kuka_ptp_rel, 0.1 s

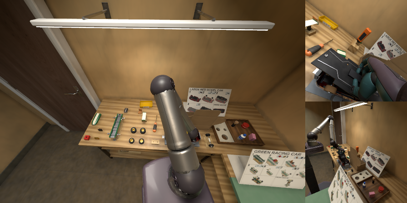R joints -11 55 -42 138 -33 -53 43, 373 -140 157, 0 0 -100, 96 -28 0, 9, tips 17 30 106, 18 63 108, 6 45 63, -10 43 56, -22 42 51. Torso joints 861. Base. Camera 21 141 926, 67 -10 -73, -15 -99 0

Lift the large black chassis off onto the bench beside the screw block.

PTP_REL {A1 -6.58, A2 -2.30, A3 0.54, A4 0.66, A5 6.51, A6 5.43, A7 1.00}
GRIP(0.0)
